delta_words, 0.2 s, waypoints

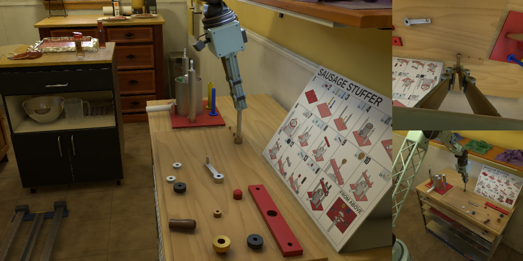R 128 362 1018, 27 96 4, -16 0 99, 8. Base. Camera 1378, 0 41 91, 100 1 0

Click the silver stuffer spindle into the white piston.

R up 5 close 8
